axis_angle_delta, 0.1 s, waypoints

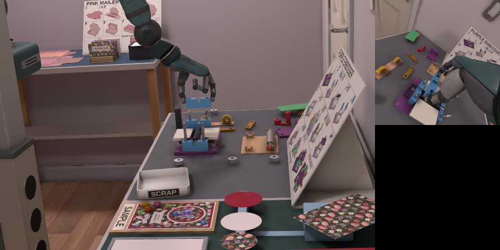R 231 -514 134, 15 -1 -99, 9 -100 2, 44, tips 14 7 125, 15 86 125, 6 45 62. Base. Camera -1441 -865 591, 93 22 -30, 20 -98 -8

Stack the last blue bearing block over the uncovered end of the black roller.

position: 0.0 0.0 0.0; rotation: 0.77 0.22 -0.59 0.2; gripper: 2.8; thumb: 0.1 2.5 -0.2; index: 0.2 -2.5 -0.3; middle: 0.0 0.0 0.0
base: -6.9 0.0 -0.1
